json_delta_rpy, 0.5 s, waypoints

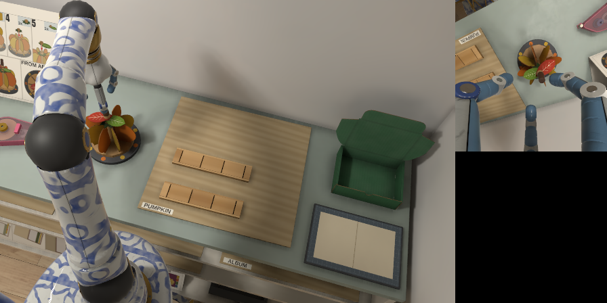R 471 188 260, -1 1 -100, 78 62 0, 59, tips 0 -38 146, 32 19 146, -33 19 146. Base. Camera -142 -243 1145, 53 8 -85, 25 -97 7

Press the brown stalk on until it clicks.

{"arm": {"position": {"x": -14.3, "y": -6.8, "z": 12.3}, "rotation": {"roll": -0.3, "pitch": 0.3, "yaw": 0.0}, "thumb": {"thumb_x": 0.0, "thumb_y": 0.1, "thumb_z": -0.1}, "index": {"index_x": 0.2, "index_y": 0.3, "index_z": -0.1}, "middle": {"middle_x": -0.3, "middle_y": 0.1, "middle_z": -0.1}}, "base": {"forward": 0.0, "left": 0.1, "turn_left": 0.0}}
